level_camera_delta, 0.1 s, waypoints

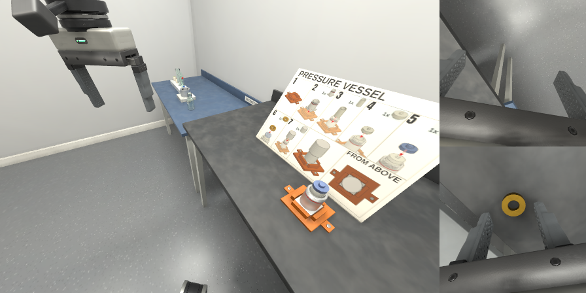R 635 355 -111, 0 100 0, -6 0 100, 52. L -202 128 292, 0 100 0, -99 0 16, 110. Base. Camera 395, 0 65 76, 100 0 0

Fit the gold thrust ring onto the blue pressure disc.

R499507501500500500500 L500500500 B500500501
